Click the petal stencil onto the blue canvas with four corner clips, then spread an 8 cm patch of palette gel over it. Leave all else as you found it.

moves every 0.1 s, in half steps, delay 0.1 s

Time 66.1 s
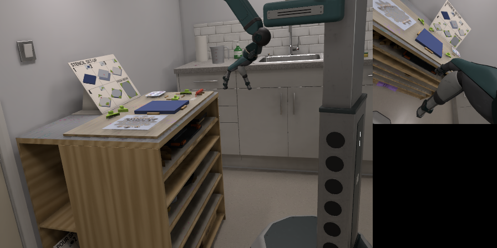C517 R549571609500600500418500557096t515488623i521606624m504606625e540441620

hold
B505500499
B516500495
B531500490
B545499485
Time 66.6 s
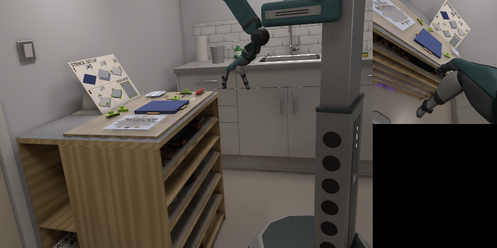C517 R546571612499600500418500558096t515488623i521606624m504606625e538441622

B555499482
B558499483
B556499484
B548499485
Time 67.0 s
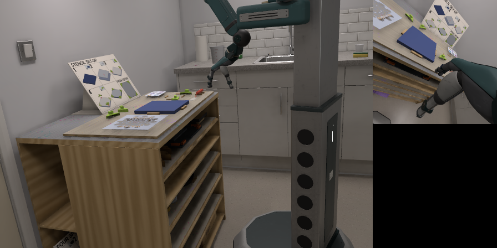C517 R530572629500600500421500562096t515488623i521606624m504606625e523441638

B537500488
B522500494
hold
hold
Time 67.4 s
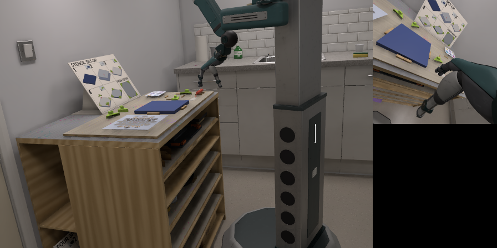C517 R520572640500600499423500564096t515488623i521606624m504606625e513441651

hold
hold
hold
Rm500499500
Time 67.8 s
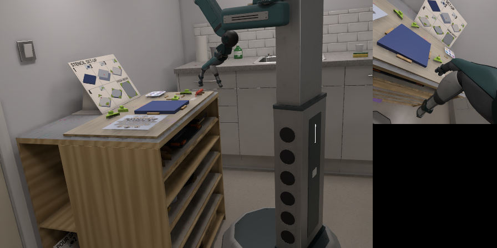C517 R521572640500600500423500564096t515488623i521606624m504606625e513441651

Ri498500500m500488501
Ri496500500m500457488
Ri495500500m501442464
Rm502455454
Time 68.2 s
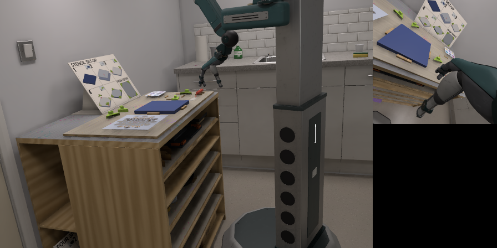C517 R521571639500600500423500564088t515488623i518605624m504577621e513441651

Ri498500500m502479464
Rm501495484
Rm500498493
Rm500499496
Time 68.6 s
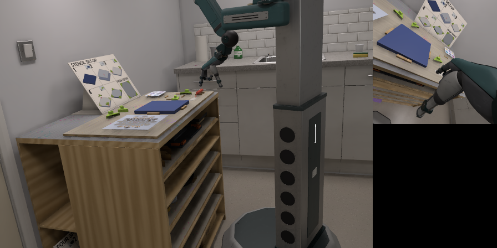C517 R521571639500600500423500564072t515488623i516605624m506544578e513441651

R479500498501488496500t500510501i499489501
R435502490505460485500t500512501
R399502481510440476500t500514501i500487501
R387500471511432473500t500512500i500488500
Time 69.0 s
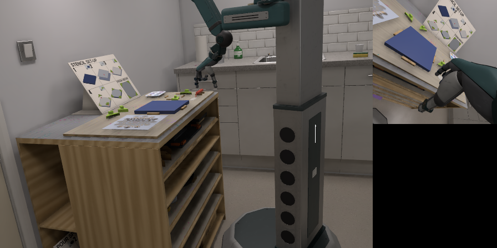C517 R513572639507600503413504549056t515498624i515595625m506543575e511437646

R389500464510434476500t500513500i500487500
R392500457510436478500t500513500i500488500
R395500449510438478500t500512500i500488500
R397498438510438480500t500511500i500488500
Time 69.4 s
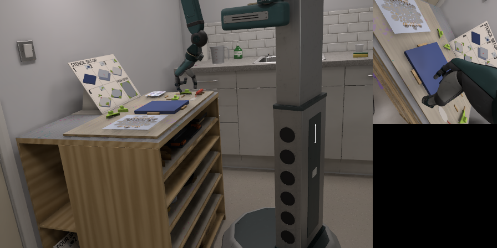C517 R491572632520596518402519505034t515513624i515580625m506543575e505428629

R403500431511440482500t500509500i500490500
R409500428509442484500t500508500i500495500
R414500423509442484500t500500499i500497500m500501499
R417500416510442486500t501510498i502487497m500500498
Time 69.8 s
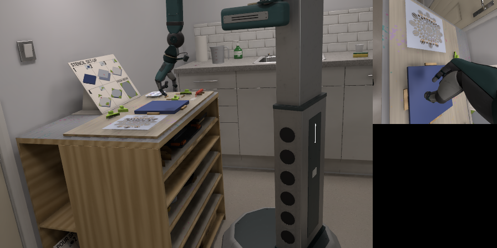C517 R471572620521592534412533465018t515523624i515570625m506543575e501427614

R422502411510444486500t500501500i500497500m500501500
R428504410510446486500t501510499i501491498m500500498
R433508407508448488500t500498501i499504501m500500501
R439516406508448488500i499505501
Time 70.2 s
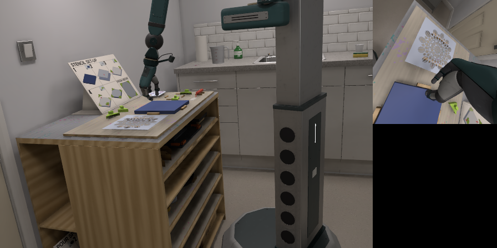C517 R454572603514587548437545436008t516529624i516562624m506544573e498431600

R445524405508450488500t499496501
R450528408506454491500
R461524426505464493500
R480514457504478497500
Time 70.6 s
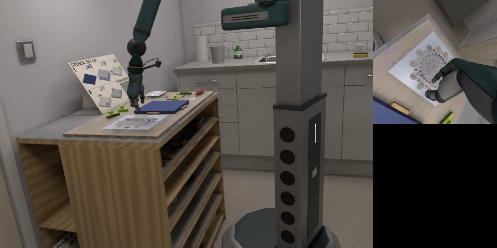C517 R442577584503583555467553422015t515526624i515568626m506543574e495442587

R493506485
hold
hold
R500498498500500500500
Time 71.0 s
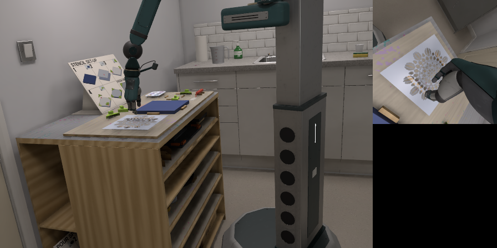C517 R440579581500583556472554420015t515525625i515568626m506543574e494446584

hold
hold
R502516502
R504532499
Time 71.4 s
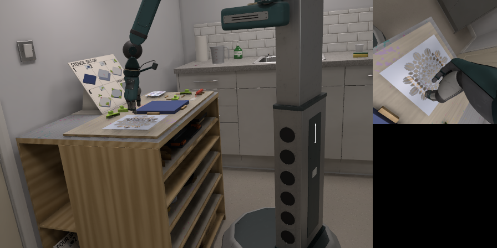C517 R440579580500583556472554420015t515525625i515568626m506543574e494446584

R506538499
R504532497
R504522499
R502510500
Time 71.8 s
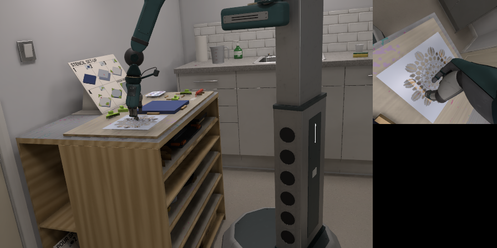C517 R441586580500583556472554420014t515525625i515566625m506543574e493452583

R502508502
Ri499505501
Ri499506501
Ri499508501
R500504500
R492504481i499509502
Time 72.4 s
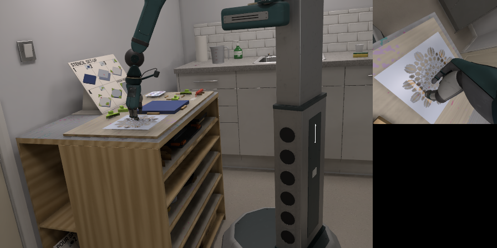C517 R441586580500583556472554420013t515525625i516563624m506543574e493453583

R482504459i499510502
R478506447498500498500i499511502
R480506447i499512502
R489496465i498513503
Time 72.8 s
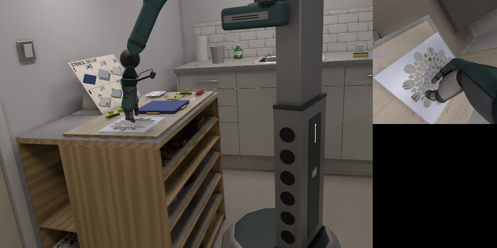C517 R437586571500583555472553420012t515525625i516563624m506543574e494456580

R495480483i498515503
R495460483
R490448467i500500499
R481464443498502500500i501493499
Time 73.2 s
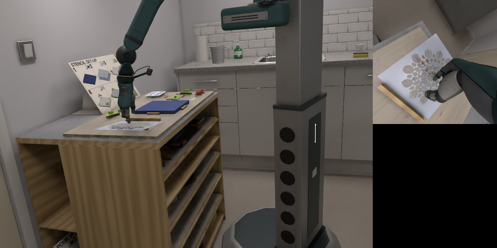C517 R436581566500584555472553420019t515525625i514577627m506543574e495454577

R475490421i501492499
R471504414498500498500
R471506412498500498500
R474506415
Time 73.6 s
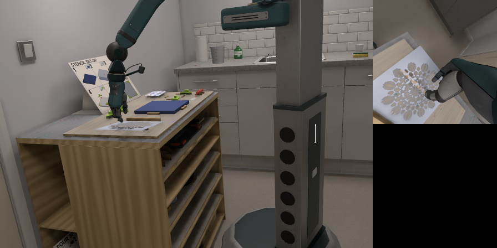C517 R430578550501584554472552419016t515525625i515569626m506543574e496458570

R475506423498502500500
R484504448
R494502477
R497498494
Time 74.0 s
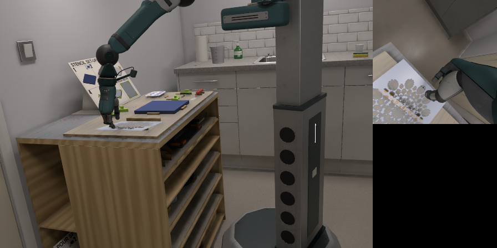C517 R426579537502585553472551419015t515525625i515569626m506543574e499473564

hold
hold
R500502500500500500500
hold
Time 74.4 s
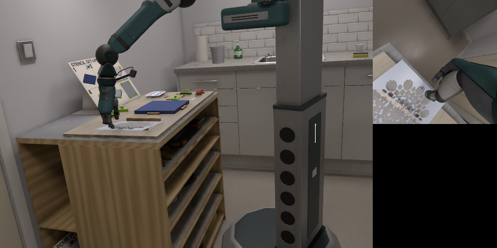C517 R426579536502585553472551419015t515525625i515569626m506543574e499474564

R502500502
hold
hold
R500518502
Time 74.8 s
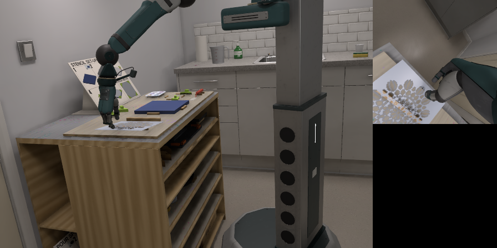C517 R426579536502585553472551419015t515525625i515569626m506543574e499474564

R501536506
R502542512
R503532516
R506520521
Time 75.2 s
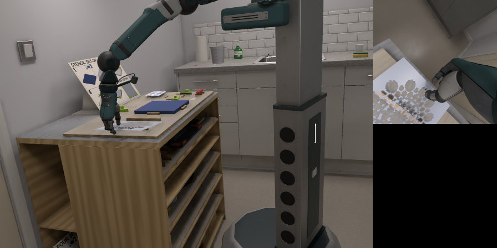C517 R426586538502585553472551419015t515525625i515569626m506543574e500480565

R509506525t500505500i500493500
R505500517
Rt500505500i500493500
Rt500505500i501493500
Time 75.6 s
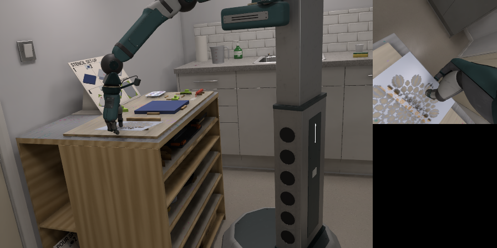C517 R428588542502585553471551419009t515529625i515563626m506543574e499478566

R500498500500500500500t500505500i501493500
Rt500505500i501492500
R502500500t500501500i500497499
Rt500504498i501493497m500500499
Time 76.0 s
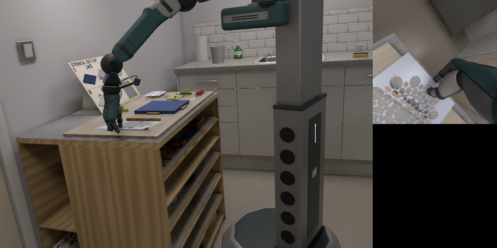C517 R427587542502585553471551419003t515533625i516559627m506543574e499477566

Rt501508497i502487495m500500497
Rt501510497i503485494
Rt501509497i502489496m500500497
Ri501491497m500500497
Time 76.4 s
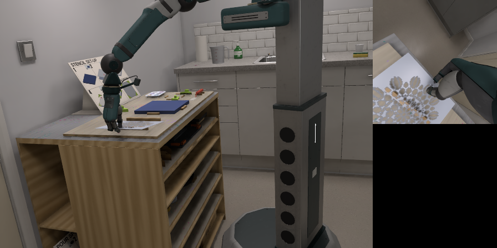C517 R428587542502585553471551419000t515535624i517555625m506543572e499478566

Rm500500497
Rm500500497
Ri502488496m500500497
R500492500t501506499m500500497
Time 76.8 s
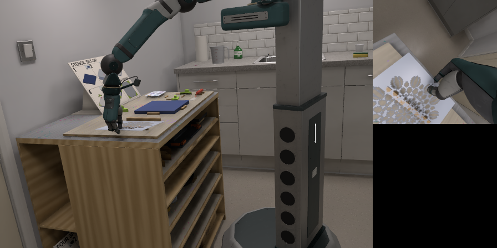C517 R428588542502585553472551419000t515538623i516558626m506544568e499478566

R500476500t501505499m500500497
R500456500m500500497
R501436504t500503499i502484495
R503412506m500501498
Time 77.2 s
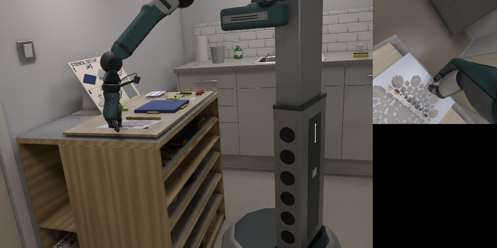C517 R428584542502585553472552419000t516542622i516561627m506544565e498474566

R507404515
R509404525500500502500
R511416539
R516414552
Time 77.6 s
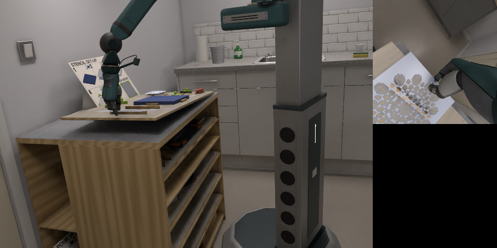C517 R429568545501585553472551419000t516543622i515565627m506545563e498455567

R519408559500500500500
R519402559
R519404555500500500500
R521408557502500500500
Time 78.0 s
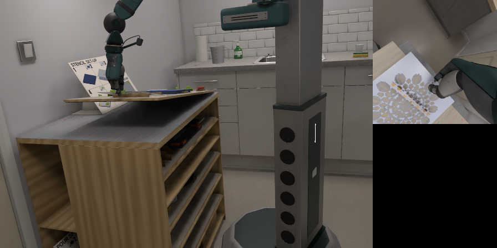C517 R433551556501584554472552419000t516543622i515566627m506545563e500436573

R526422574502500500500
R536440595502498500500
R537460607502498502500
R539476609502498502500
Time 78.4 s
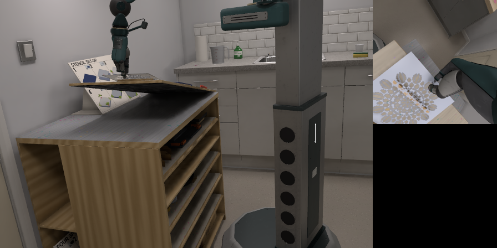C517 R438538570499583555473553420000t516543622i515565627m506545563e505420580

R536490605504498501500
R534492602504498501500
R537494607
R540496613504500499500
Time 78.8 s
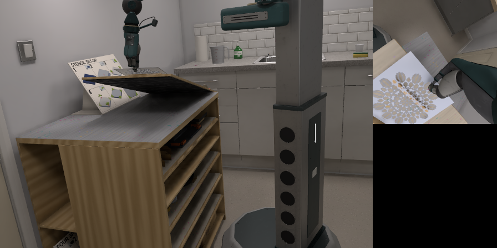C517 R445537591498582558474555421000t516543622i515561627m506545563e509412590

R539496611
R537498607504500501500
R534500603504502501500
R534502595
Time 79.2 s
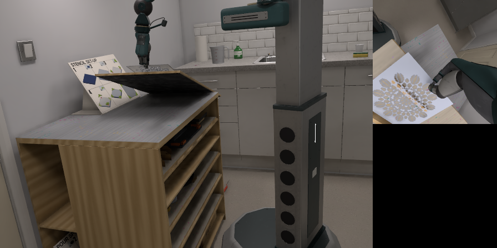C517 R453538614498580560474557422000t516543622i516556626m506545563e511409601

R530514584504502499500i502489496
R526526570
R517524546t500500501i501495498m500501499
R508512523t500497501i500499500m500500501
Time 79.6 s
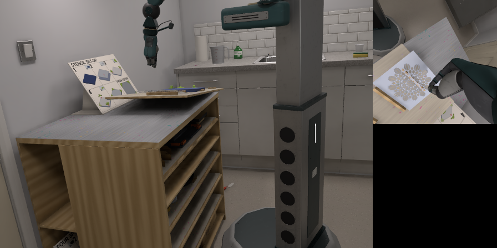C517 R459542630499579561473559424000t516541622i517552624m506545563e512409610

Rt500500502i500499501m500499512
R502500502m500498512
Rt500503501
Rt500502500
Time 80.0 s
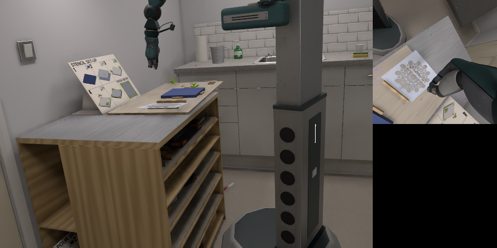C517 R459543631499579562473559424000t515539625i517552626m506543573e511410612

Rt500505498i501494498m500500499
Rm500500497
hold
Rm500500497
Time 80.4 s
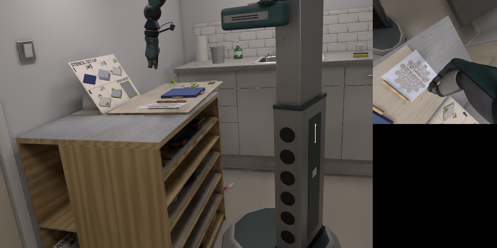C517 R459543631499579562473559424000t515540624i517551625m506543572e511410612

Rm500500497
hold
Rm500500498
Ri500496499
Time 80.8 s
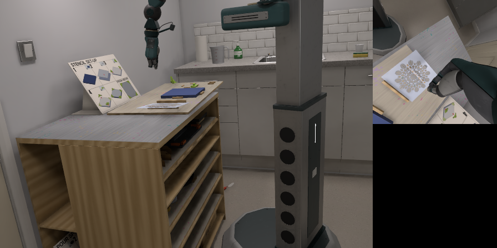C517 R459543631499579562473559424000t515540624i517551625m506543569e511410612

Rt500504499i501496499
hold
R502500522500504502500t500503499i501497499
R506498564501514504500t500500499i500502500m500500502
R509496600501524506500t500492500i498513502m500500505
